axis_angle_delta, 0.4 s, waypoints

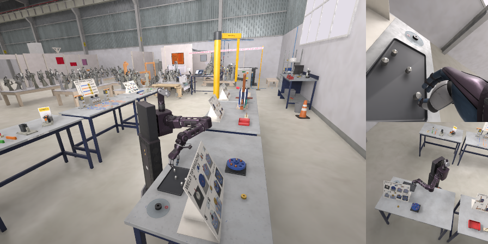R -138 -515 54, 0 0 -100, -99 -16 0, 21, tips 13 23 105, 20 56 105, 6 56 106, -8 34 55, -18 33 50. Base. Camera -630 -1393 743, 51 78 -35, 83 -56 -4

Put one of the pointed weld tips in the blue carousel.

position: -0.4 0.0 -2.4; rotation: 0.65 0.60 0.46 0.2; gripper: 2.5; thumb: 0.0 -0.2 0.0; index: 0.0 0.2 0.1; middle: 0.0 0.2 0.0; ring: 0.0 0.0 0.0; little: 0.0 0.0 -0.1
base: 0.1 0.0 0.1
